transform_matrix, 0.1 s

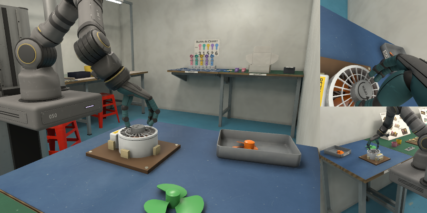R 506 -20 886, 0 -1 -100, 63 77 -1, 46, tips 13 9 104, 20 68 105, 5 68 105. Base. Camera 853 -493 1064, -50 84 -23, 86 51 -1
matrix: -0.773 0.634 0.003 0.506 0.634 0.773 -0.010 -0.020 -0.009 -0.006 -1.000 0.886; gripper: 0.046; thumb: 0.013 0.009 0.104; index: 0.020 0.068 0.105; middle: 0.005 0.068 0.105
base: 0.000 0.000 0.000

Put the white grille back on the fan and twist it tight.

matrix: -0.999 0.032 -0.001 0.504 0.032 0.999 0.000 -0.021 0.001 0.000 -1.000 0.885; gripper: 0.047; thumb: 0.013 0.010 0.104; index: 0.020 0.069 0.105; middle: 0.005 0.069 0.105
